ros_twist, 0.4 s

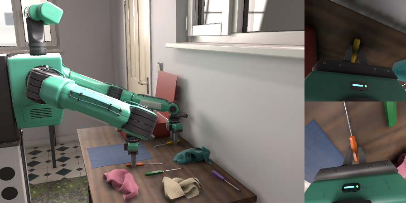R 443 -143 14, 0 0 -100, -30 -95 0, 18. L 746 57 12, 0 0 -100, 15 -99 0, 18. Base. Camera 130 -1332 618, 32 92 -23, 94 -33 -2

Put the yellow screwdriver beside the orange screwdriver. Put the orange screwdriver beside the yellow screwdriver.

right_twist: {linear: {x: -0.005, y: 0.011, z: 0.083}, angular: {x: 0.01, y: 0.00, z: 0.30}}
right_gripper: {position: 0.000}
left_twist: {linear: {x: -0.006, y: 0.001, z: 0.072}, angular: {x: -0.02, y: 0.00, z: 0.04}}
left_gripper: {position: 0.000}
cmd_vel: {linear: {x: 0.000, y: 0.000}, angular: {z: 0.000}}
